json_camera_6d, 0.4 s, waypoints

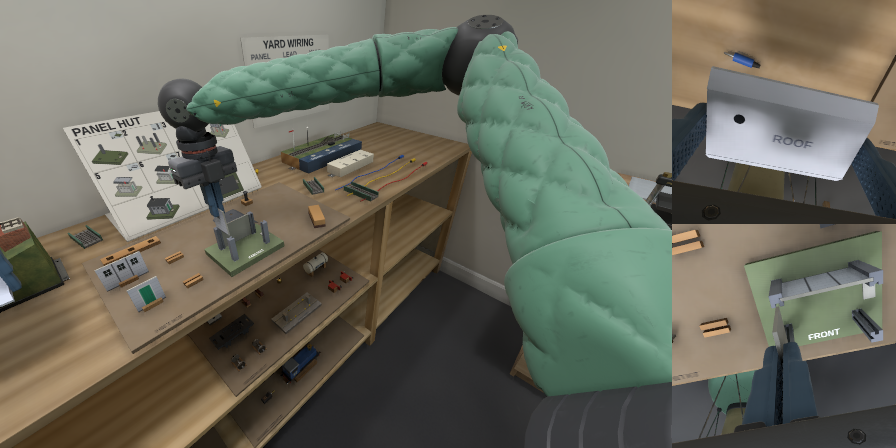R -254 -31 636, 5 85 52, 67 -41 61, 2. L -516 109 404, 12 88 46, 68 -41 61, 105. Camera 481, 1 -83 -56
{"right": {"position": [-0.254, -0.031, 0.636], "rotation": [-0.739, -0.321, 0.592, 0.672, -0.414, 0.614], "gripper": 0.002}, "left": {"position": [-0.516, 0.109, 0.404], "rotation": [-0.723, -0.239, 0.648, 0.680, -0.411, 0.607], "gripper": 0.105}}

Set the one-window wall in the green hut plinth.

{"right": {"position": [-0.255, -0.028, 0.639], "rotation": [-0.740, -0.326, 0.588, 0.671, -0.420, 0.612], "gripper": 0.000}, "left": {"position": [-0.517, 0.109, 0.404], "rotation": [-0.724, -0.241, 0.646, 0.680, -0.410, 0.608], "gripper": 0.095}}
